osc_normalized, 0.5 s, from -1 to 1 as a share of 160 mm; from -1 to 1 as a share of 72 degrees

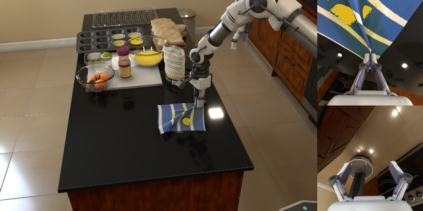R 679 -249 999, 0 0 -100, 0 -100 0, 96. L 616 207 947, 0 1 -100, 93 -37 0, 2. Camera 50 1151 1725, 51 -63 -58, -79 -61 -3

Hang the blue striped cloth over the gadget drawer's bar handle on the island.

[0.002, 0.001, -0.001, 0.000, 0.000, 0.000, -1.00, 0.029, -0.009, 0.301, -0.001, 0.002, -0.102, 1.00]
